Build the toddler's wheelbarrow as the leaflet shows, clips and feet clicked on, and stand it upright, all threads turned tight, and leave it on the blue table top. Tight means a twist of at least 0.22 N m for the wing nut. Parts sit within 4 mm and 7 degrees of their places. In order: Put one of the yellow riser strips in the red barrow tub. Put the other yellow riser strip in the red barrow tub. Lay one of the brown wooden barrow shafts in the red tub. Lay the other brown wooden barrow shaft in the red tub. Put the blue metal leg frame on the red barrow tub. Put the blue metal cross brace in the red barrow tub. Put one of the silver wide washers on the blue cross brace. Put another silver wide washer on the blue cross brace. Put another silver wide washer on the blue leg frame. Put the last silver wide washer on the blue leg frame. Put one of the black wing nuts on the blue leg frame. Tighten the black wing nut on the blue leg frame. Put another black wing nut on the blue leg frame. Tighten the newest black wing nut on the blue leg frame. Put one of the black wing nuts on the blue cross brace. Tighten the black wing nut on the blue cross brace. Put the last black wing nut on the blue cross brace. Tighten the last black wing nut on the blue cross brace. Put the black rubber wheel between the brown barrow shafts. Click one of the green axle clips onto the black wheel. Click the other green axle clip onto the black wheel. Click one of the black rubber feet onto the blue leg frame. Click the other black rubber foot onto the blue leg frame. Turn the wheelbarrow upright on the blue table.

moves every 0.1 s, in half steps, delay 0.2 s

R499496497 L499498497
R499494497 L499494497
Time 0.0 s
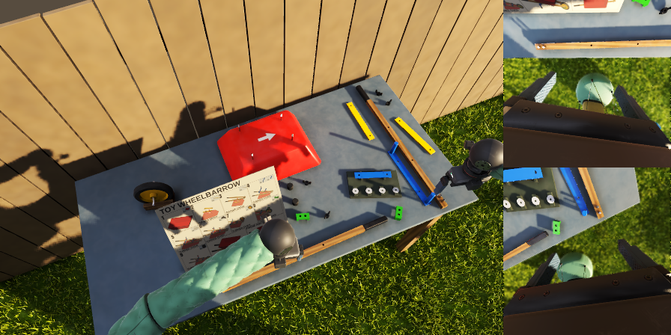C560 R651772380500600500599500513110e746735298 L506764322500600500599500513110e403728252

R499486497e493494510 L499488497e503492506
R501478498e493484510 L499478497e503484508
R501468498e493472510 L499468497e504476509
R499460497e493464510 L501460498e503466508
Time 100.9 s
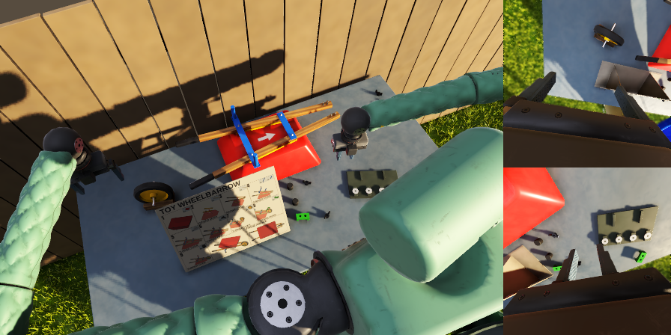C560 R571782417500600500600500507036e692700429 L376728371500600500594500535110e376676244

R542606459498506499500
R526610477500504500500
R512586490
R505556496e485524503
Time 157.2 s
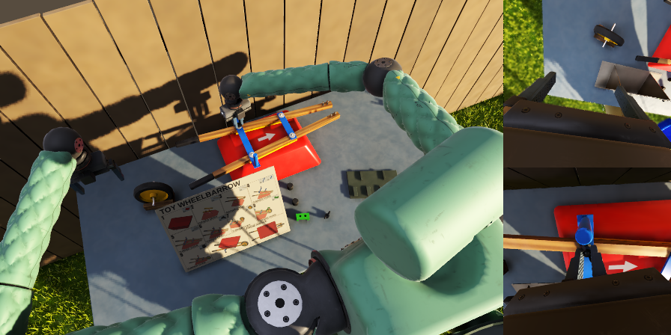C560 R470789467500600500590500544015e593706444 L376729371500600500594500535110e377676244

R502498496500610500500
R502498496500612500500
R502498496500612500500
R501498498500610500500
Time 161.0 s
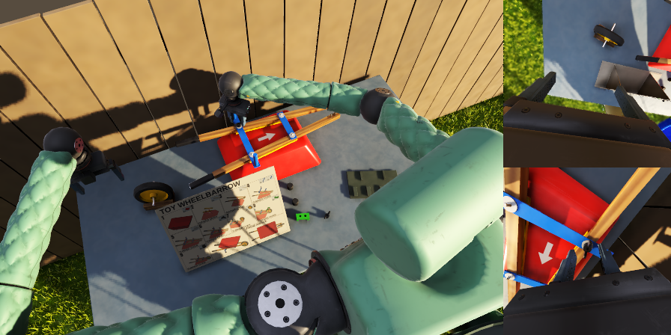C560 R470784467500600500405500532042e593731436 L376728371500600500594500535110e377676244

R501496498499384502500
R503496499499386502500
R504496500500386500500e486482501
R504498497500384500500
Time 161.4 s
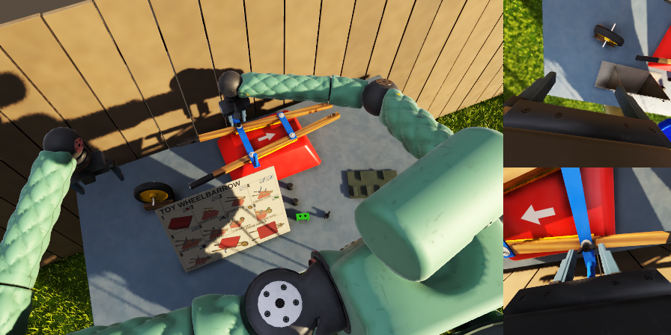C560 R470784467500600500413500451042e594724439 L376729371500600500594500535110e377676244

R501496498500382500500
R503496499500384500500
R504496497499382502500
R503496499499384502500
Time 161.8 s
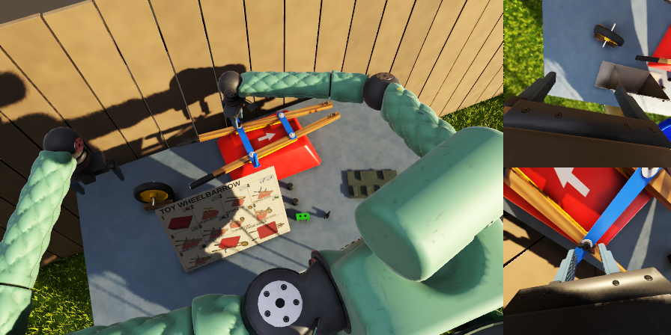C560 R470784467501600500479500402042e594719441 L376729371500600500594500535110e377676244

R503496499500384500500
R503496499500384500500
R503496499500384500500
R503496499500386500500
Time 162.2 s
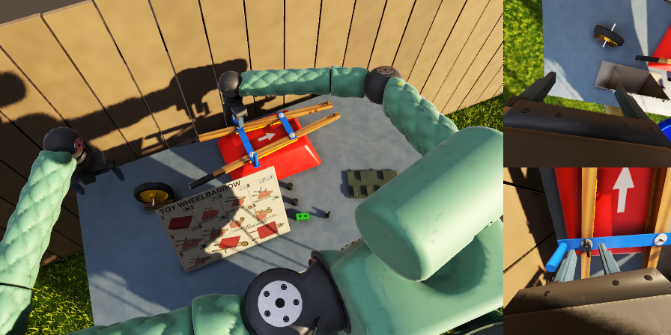C560 R470784467500600500559500419042e594713443 L376729371500600500594500535110e377676244

R504496497500390500500
R503496499499390502500
R503498499500388500500
R503496499500390500500e480498496
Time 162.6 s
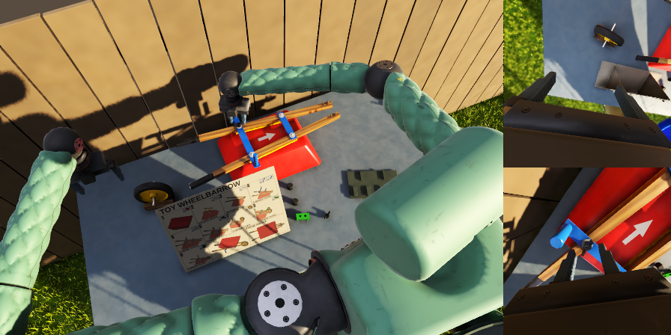C560 R470783467500600500599500490042e594709444 L376729371500600500594500535110e377676244

R502496496500390500500
R504498497500390500500
R503496499500388500500
R503494499500410500500
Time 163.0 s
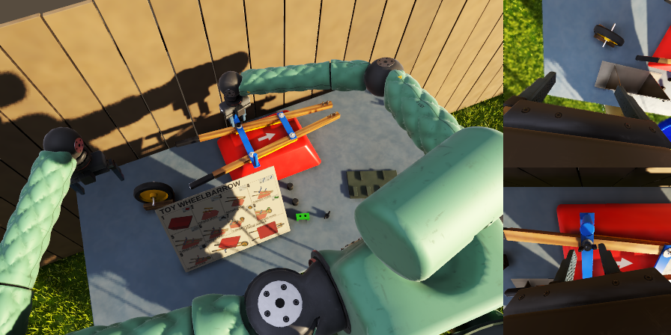C560 R470784467500600500576500564042e594707444 L376729371500600500594500535110e377676244

R503496499500454500500
hold
hold
R504496497500500500500
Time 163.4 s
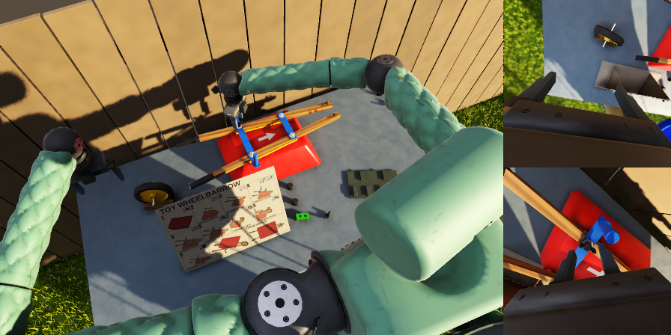C560 R470784467500600500535500594042e593704445 L376729371500600500594500535110e377676244

hold
R503506499
R503522499
R503528499500500500494
R503518499
R503506499500500500460
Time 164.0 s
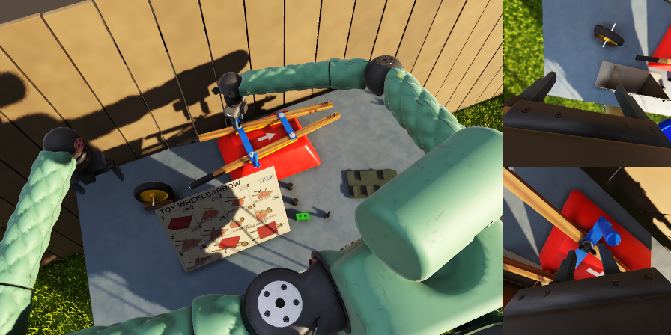C560 R470786467500600500535500594042e593705445 L376728371500600500594500535110e377676244

R504500497500500500460
R502498496
hold
R502498496500520500500
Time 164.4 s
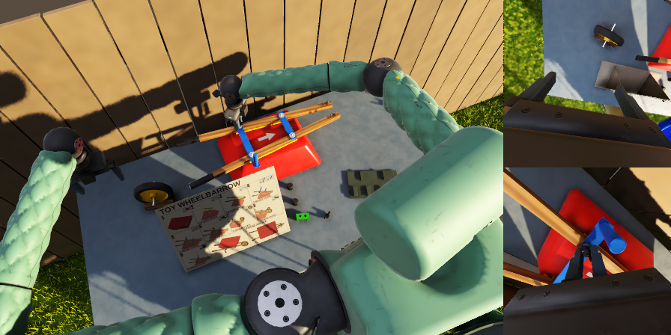C560 R470789468500600500534500594015e592707444 L376729371500600500594500535110e377676244

R502498496500564500500
R502498496500598500500e487538486
R502498496500610500500
R504498497502614501500
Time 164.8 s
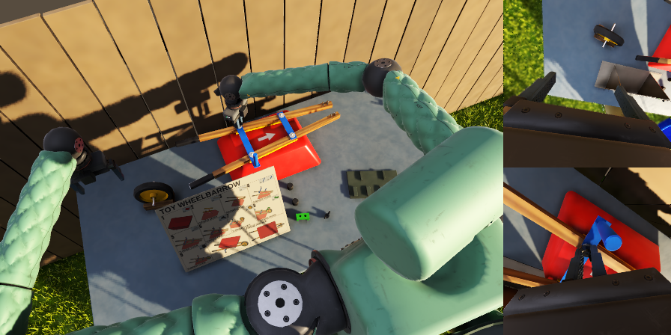C560 R470789468500600500552500585015e592707444 L376728371500600500594500535110e377676244

R502498496502612501500
R502498496499616502500e484532487
R502498496499616502500
R502498496499612502500
